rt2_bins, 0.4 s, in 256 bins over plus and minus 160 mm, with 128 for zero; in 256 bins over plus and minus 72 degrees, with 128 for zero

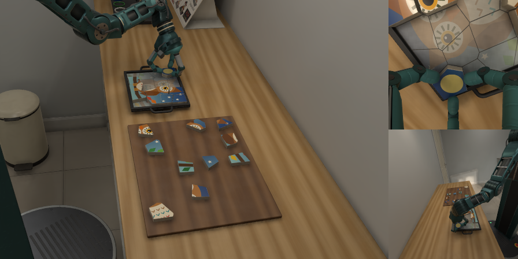R 565 0 23, 0 0 -100, -9 100 0, 43, tips 0 -32 137, 23 13 136, -26 15 137. Base. Camera -249 -1008 809, 54 56 -63, 76 -65 7

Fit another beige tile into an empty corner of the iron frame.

0 128 128 126 128 128 128 176 128 120 133 130 132 129 122 136 132 128 128 128
